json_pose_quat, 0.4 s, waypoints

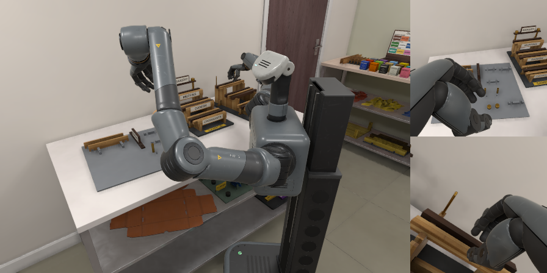R 200 -936 186, 30 -21 -93, 65 -67 36, 19, tips 16 29 124, 25 65 125, 6 64 124, -14 64 121. L 466 -5 448, -40 -34 -85, -76 64 10, 29, tips 17 -24 123, 26 -70 125, 6 -70 124, -15 -70 121. Base. Camera 217 874 728, 9 -87 -48, -100 -9 -3
{"right": {"position": [0.200, -0.936, 0.186], "rotation": [0.157, 0.909, 0.374, 0.099], "gripper": 0.019, "thumb": [0.016, 0.029, 0.124], "index": [0.025, 0.065, 0.125], "middle": [0.006, 0.064, 0.124], "ring": [-0.014, 0.064, 0.121]}, "left": {"position": [0.466, -0.005, 0.448], "rotation": [0.265, 0.418, -0.866, 0.069], "gripper": 0.029, "thumb": [0.017, -0.024, 0.123], "index": [0.026, -0.070, 0.125], "middle": [0.006, -0.070, 0.124], "ring": [-0.015, -0.070, 0.121]}, "base": [0.000, 0.000, 0.000]}

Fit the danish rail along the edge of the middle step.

{"right": {"position": [0.252, -0.848, 0.206], "rotation": [0.045, 0.974, 0.217, 0.043], "index": [0.025, 0.064, 0.125], "ring": [-0.014, 0.064, 0.120]}, "left": {"position": [0.466, -0.004, 0.447], "rotation": [0.265, 0.418, -0.866, 0.070], "index": [0.025, -0.069, 0.125], "ring": [-0.014, -0.071, 0.121]}}
